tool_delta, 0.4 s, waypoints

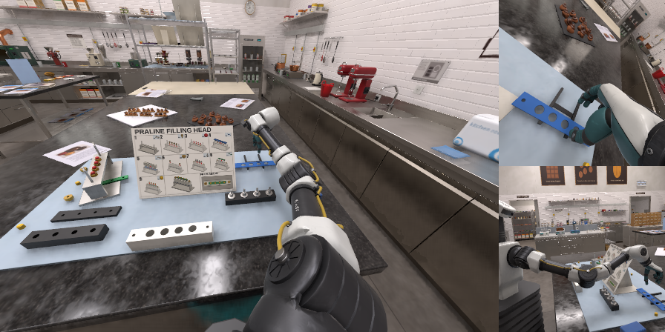R 56 430 771, 0 100 0, -17 1 99, 56, tips 15 11 125, 24 82 126, 7 82 126, -10 40 66, -22 39 60. Base. Head -58 34. Camera 564, 2 58 81, 100 -3 0

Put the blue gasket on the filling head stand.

R506499555500500500501t500500500i500500500r500501499l500500500 B500500500
